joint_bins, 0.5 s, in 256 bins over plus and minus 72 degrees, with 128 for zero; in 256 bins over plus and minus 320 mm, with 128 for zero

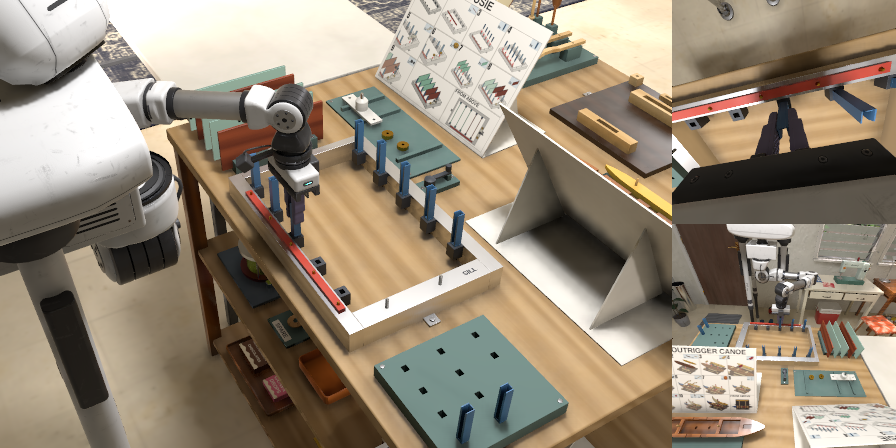R joints -91 90 84 133 86 94 138, 558 143 97, 0 0 -100, 1 100 0, 13. Torso joints 609. Base. Camera 87 -824 992, 38 66 -65, 86 -50 0

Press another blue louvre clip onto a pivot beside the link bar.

128 128 128 128 128 128 128 0 128 128 128 128
